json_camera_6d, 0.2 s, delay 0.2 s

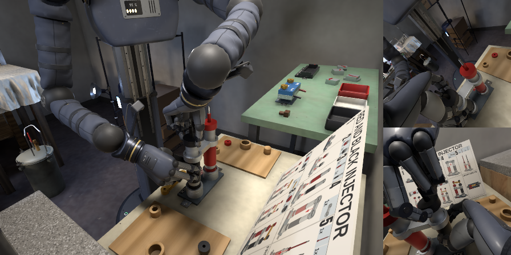R -1 104 589, 73 27 63, 52 38 -77, 31, tips 17 23 124, 25 69 125, 6 68 125, -10 43 56, -22 42 51. L -2 27 548, 6 88 48, 52 38 -76, 35, tips 20 -23 124, 24 -74 125, 5 -72 125, -9 -40 59, -21 -39 54. Base. Camera 475, -6 -88 -47
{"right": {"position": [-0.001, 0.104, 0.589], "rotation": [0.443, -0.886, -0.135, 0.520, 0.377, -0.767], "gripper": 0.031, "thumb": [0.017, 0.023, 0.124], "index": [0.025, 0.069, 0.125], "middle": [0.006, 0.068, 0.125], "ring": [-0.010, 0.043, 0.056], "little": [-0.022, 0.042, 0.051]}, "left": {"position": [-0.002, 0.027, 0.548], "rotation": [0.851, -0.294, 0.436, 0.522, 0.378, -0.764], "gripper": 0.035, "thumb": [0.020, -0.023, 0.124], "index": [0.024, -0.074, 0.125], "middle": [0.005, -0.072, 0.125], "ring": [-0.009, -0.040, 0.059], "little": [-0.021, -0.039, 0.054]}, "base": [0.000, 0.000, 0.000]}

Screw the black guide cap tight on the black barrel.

{"right": {"position": [-0.002, 0.106, 0.591], "rotation": [0.443, -0.887, -0.133, 0.527, 0.377, -0.762], "gripper": 0.015, "thumb": [0.016, 0.050, 0.116], "index": [0.022, 0.053, 0.121], "middle": [0.006, 0.056, 0.121], "ring": [-0.010, 0.043, 0.055], "little": [-0.022, 0.042, 0.051]}, "left": {"position": [0.001, 0.025, 0.549], "rotation": [0.629, -0.403, 0.665, 0.775, 0.259, -0.576], "gripper": 0.044, "thumb": [0.021, -0.017, 0.124], "index": [0.024, -0.079, 0.125], "middle": [0.005, -0.077, 0.125], "ring": [-0.009, -0.040, 0.062], "little": [-0.021, -0.039, 0.055]}, "base": [0.000, 0.000, 0.000]}
